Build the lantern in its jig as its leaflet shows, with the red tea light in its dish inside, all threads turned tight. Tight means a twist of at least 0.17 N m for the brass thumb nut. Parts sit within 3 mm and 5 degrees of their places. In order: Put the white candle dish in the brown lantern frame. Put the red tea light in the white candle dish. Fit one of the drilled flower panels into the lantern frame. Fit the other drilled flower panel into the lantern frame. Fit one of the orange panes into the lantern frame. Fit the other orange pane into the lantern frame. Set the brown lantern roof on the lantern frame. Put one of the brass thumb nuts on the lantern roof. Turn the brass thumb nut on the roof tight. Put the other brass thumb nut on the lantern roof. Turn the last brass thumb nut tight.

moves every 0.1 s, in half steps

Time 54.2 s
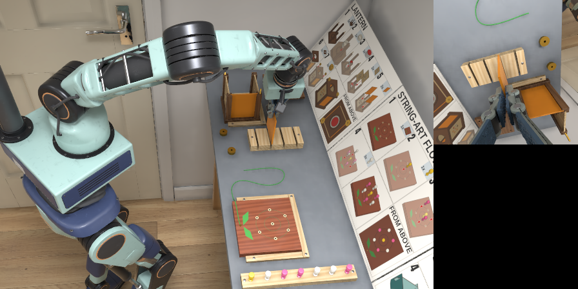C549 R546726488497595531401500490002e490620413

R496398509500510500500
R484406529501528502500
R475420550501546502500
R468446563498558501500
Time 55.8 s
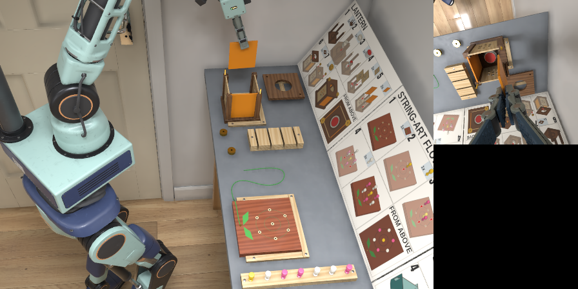C549 R523703533529596504487500599002e463594464

R496534505
R498516501
hold
hold
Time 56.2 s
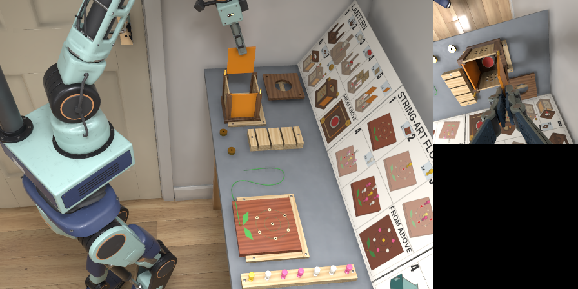C549 R522708534529596504489500599002e464596466

hold
R502502499
R502506499498502501500
R502508499
hold
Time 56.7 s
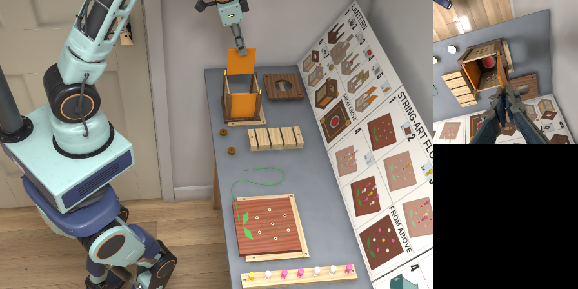C549 R523709534529596503490500600002e465596467

R500502500
hold
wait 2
R499502498
R500506500
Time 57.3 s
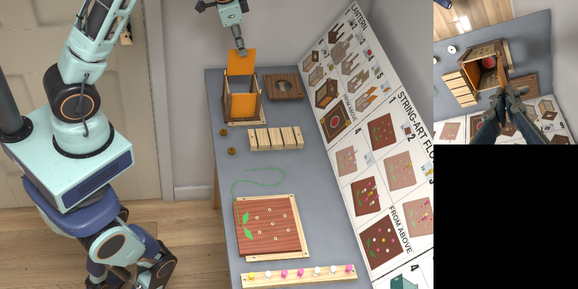C549 R523709534529596503490500600002e465597467

R500506500
R500504500
hold
hold
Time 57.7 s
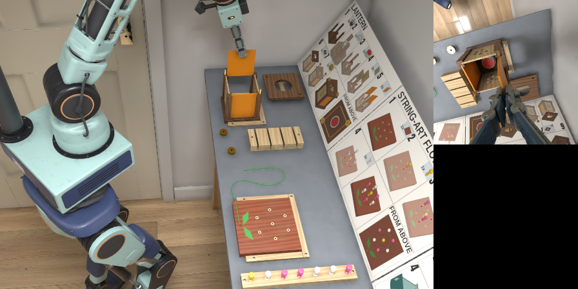C549 R523710534529596503490500600002e466597467

R500510500
R500522500
R500542500
R500560500
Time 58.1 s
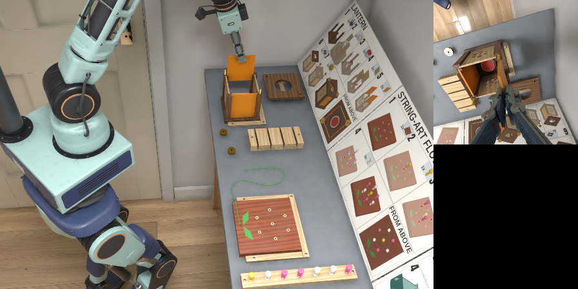C549 R523717534529596503490500600002e467598469

R500570500
R500570500e526528522
R498558501
R500542500
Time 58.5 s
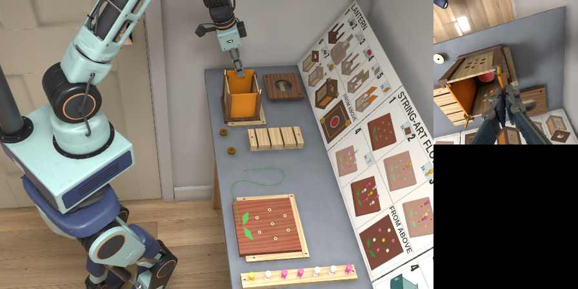C549 R523730534529596502490500600002e472604474

R500526500
R500518500
R500508500
R500502500
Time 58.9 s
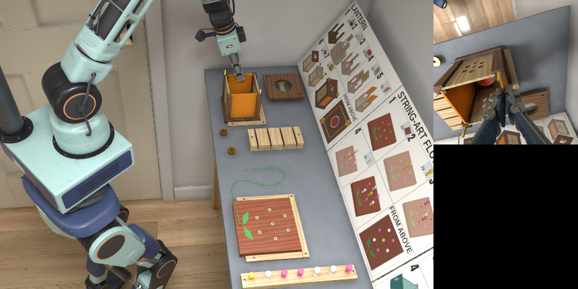C549 R523734534529596503490500600002e473606476

hold
hold
R500500500501500502540
R500500500500500500540
R500500500500500500540
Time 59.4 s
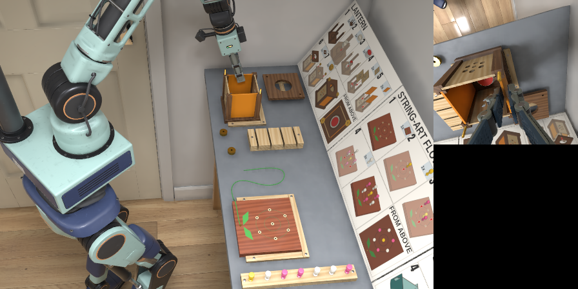C549 R523734534529596503490500600018e474606476

R500500500500500500540
R500500500500500500540
R500500500500500500540
R500500500500500500540
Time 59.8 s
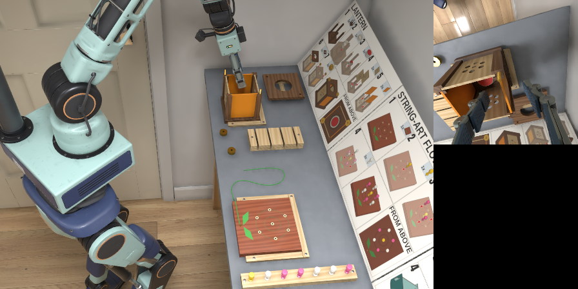C549 R523734534528596503490500600067e474606476

R500500500500500500540
R500500500500500500540
R500500500500500500540
R500500500500500500528
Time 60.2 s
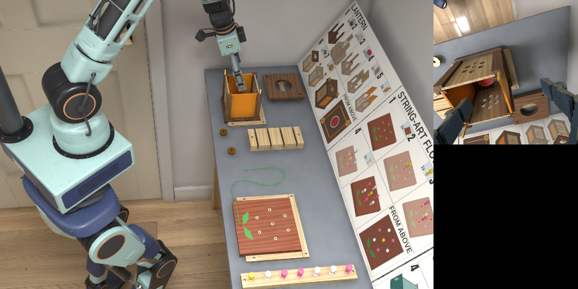C549 R523734534528596503490500600130e474606476

hold
hold
hold
R500492500
R500480500
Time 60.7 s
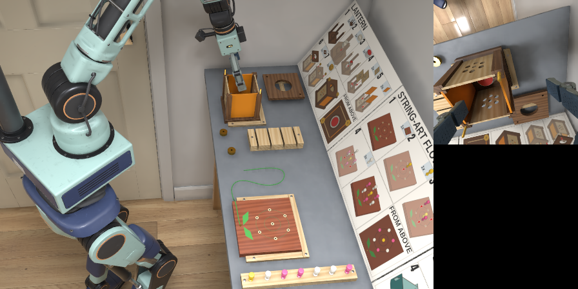C549 R523734534528596503490500600137e473606476

R513464507
R534448516501500497500
R565456531500500496500
R596484546501500493500
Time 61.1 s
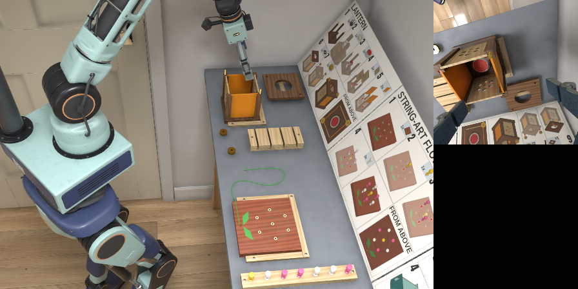C549 R530724538530595503490500600137e474605474

R615522551501500493500e560570535
R611550549502500492500e562586539
R592568539
R563580523
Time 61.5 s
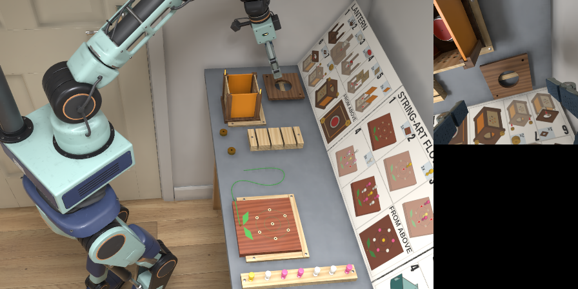C549 R553733547533594503491500600137e487623482

R538570511
R521552505
R508528502
R501512502501500497500
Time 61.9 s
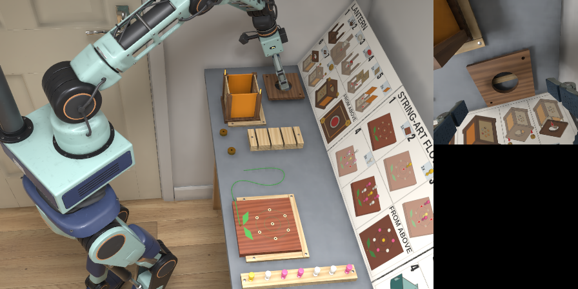C549 R559744549534594504491499600137e491632486

hold
hold
hold
R504512500
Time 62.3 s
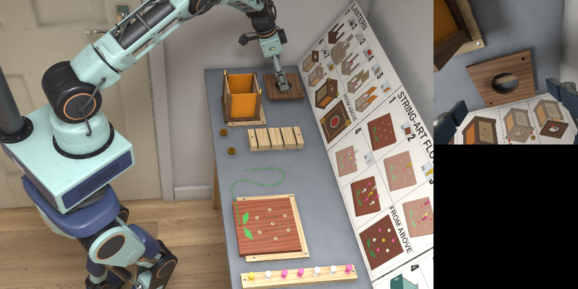C549 R559745549535594504491499600137e491632486

R509528500
R513546502
R515556503
R513548502
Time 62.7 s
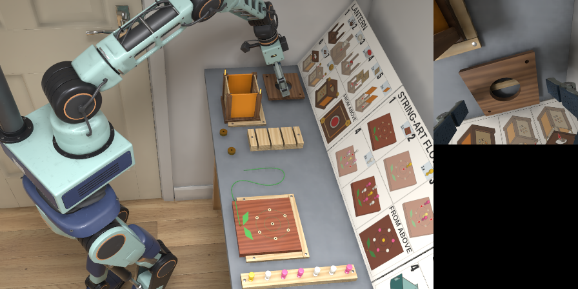C549 R561753549535594504491499600137e493639488

R509534500
R504514500
hold
R500500500
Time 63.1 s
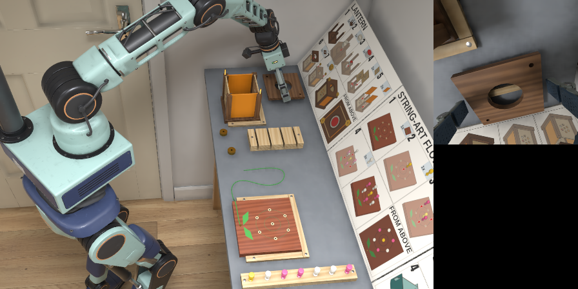C549 R562758549535594504491499600137e494643489

hold
R500500500500500500481
hold
hold
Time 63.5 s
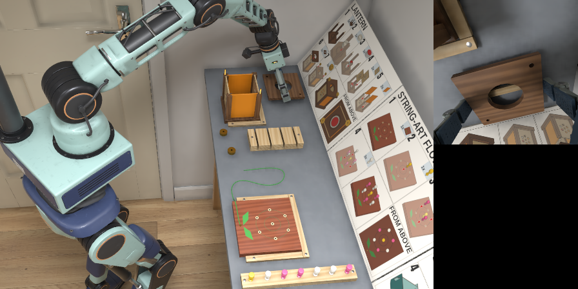C549 R562758549535594504491499600123e494643489

hold
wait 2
R500498500500500500494
R500490500
R500474500
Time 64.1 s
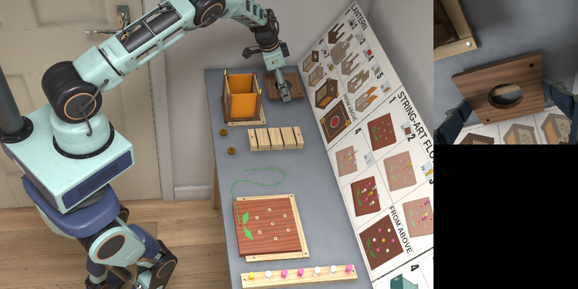C549 R562758549535594504491499600123e494642489

R500448500e498470483
R496426497
R485408490
R472402479
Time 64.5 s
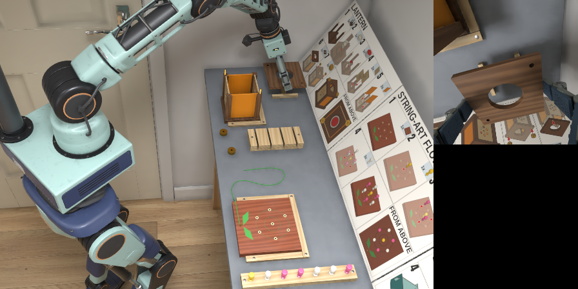C549 R561742548535593504491499600123e491632485

R454408466
R434422454
R421444443e449414453
R414464438e447424454
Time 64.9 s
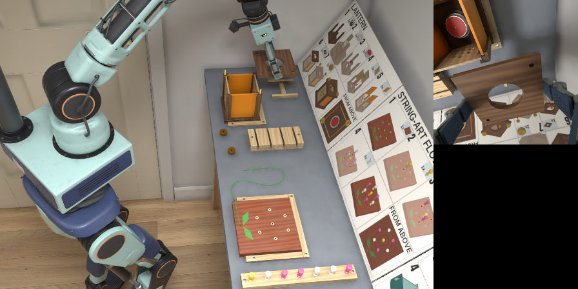C549 R548726539536593504490499600123e481612476

R410476435e443430458
R410482435e439438463
R418492442e445452471
R436504453e460468481
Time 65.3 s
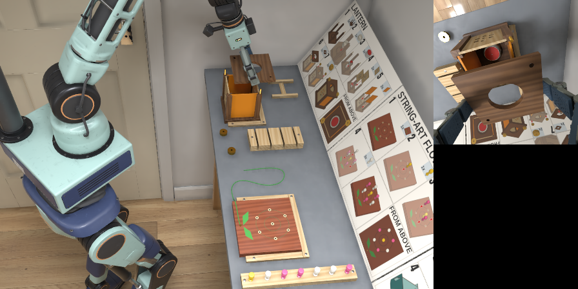C549 R531721527536593504490499600123e468598468

R462516473e484488495
R485524490
R496518497
hold
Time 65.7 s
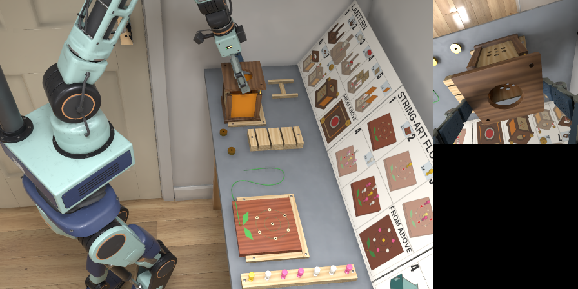C549 R524725522535594503491500600123e466597468

hold
hold
R501500502
R501504502
R500508500
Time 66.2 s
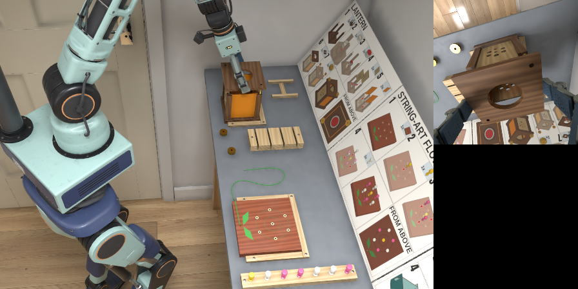C549 R524725523535594503491500600123e466597468

R500510500
R500508500
R500508500
R500508500
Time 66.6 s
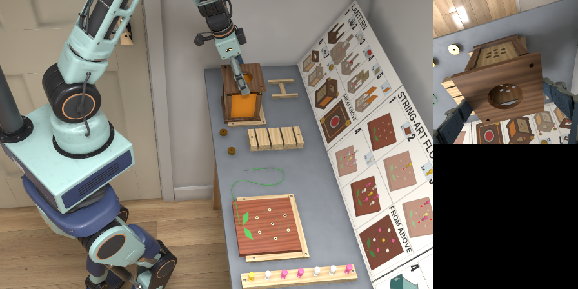C549 R524727523535594503491500600123e467598469

R500510500
R500510500
R499510498
R500510500
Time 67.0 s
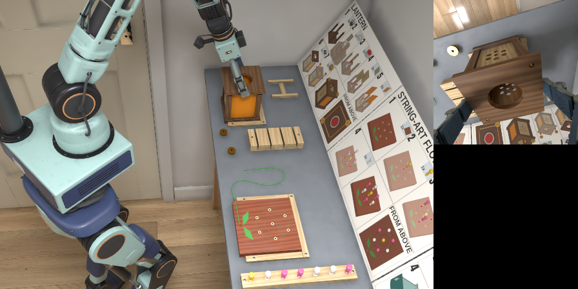C549 R524730522535594503491500600123e467599470

R500510500
R500508500
R498506501
R500504500
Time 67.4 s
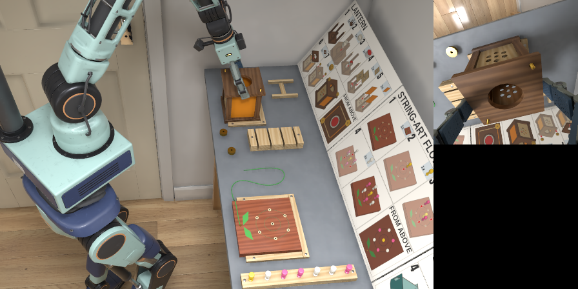C549 R524731523535594503491500600123e468600472

R500504500
hold
hold
R500500500500500500515
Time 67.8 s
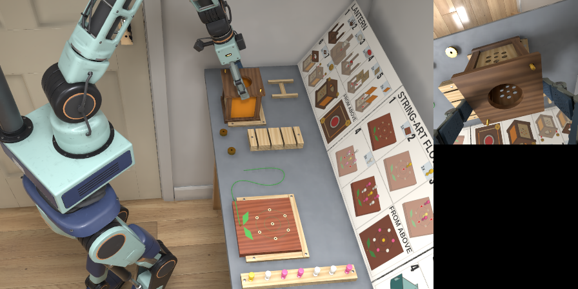C549 R524732523535594503491500600123e468600472

hold
hold
hold
hold
hold
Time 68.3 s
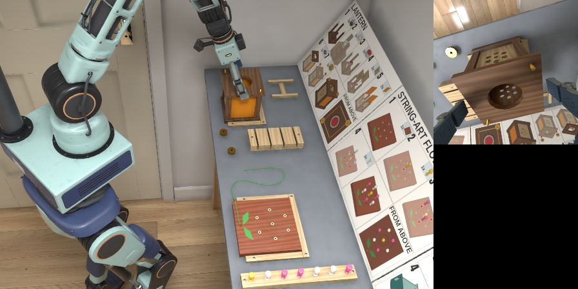C549 R524732523535594503491500600138e468600472

R500494500
R499484498
R498470492498488501500
R497456479497468504500
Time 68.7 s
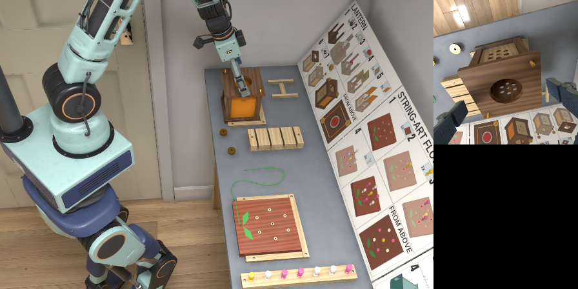C549 R524727522535594505484501599138e467598469

R496460463495446507500
R493484449492426511500e520490403
R491504441491414512500e539506392
R491514437491408512500e552522387
